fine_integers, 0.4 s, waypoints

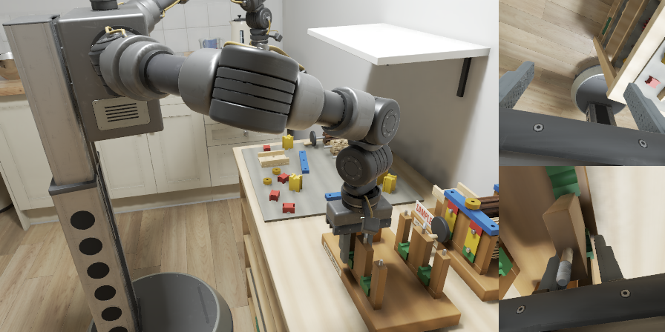R 438 -555 67, 0 0 -100, -99 14 0, 31. L 552 310 220, 0 0 -100, 0 -100 0, 110. Base. Camera 85 -1048 575, 25 85 -46, 95 -31 -5
43832,-55460,6722,-20585,23709,-18,3054,55164,31004,22014,31414,-4,-8,11000,0,0,0

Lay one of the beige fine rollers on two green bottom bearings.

43758,-55444,14431,-20585,23711,-19,3054,55162,31024,22007,31413,-5,-5,11000,0,1,-5
